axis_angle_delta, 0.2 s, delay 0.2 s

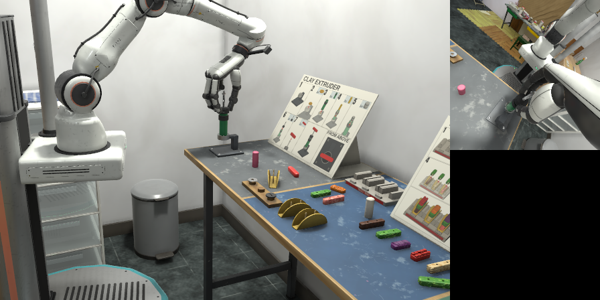R 536 167 174, 0 -2 -100, -93 -38 1, 30, tips 22 41 176, 35 93 178, 9 92 178, -14 61 79, -31 60 72. Base. Camera 277 -1434 549, 15 94 -32, 99 -16 1

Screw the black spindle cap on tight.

position: 0.2 -0.1 0.1; rotation: 0.02 0.01 -1.00 27.9; gripper: 1.6; thumb: 0.3 1.7 -0.5; index: -0.2 -1.2 -0.3; middle: 0.0 -0.8 -0.3; ring: 0.0 0.0 0.0; little: 0.1 0.0 0.0
base: 0.0 0.0 0.0
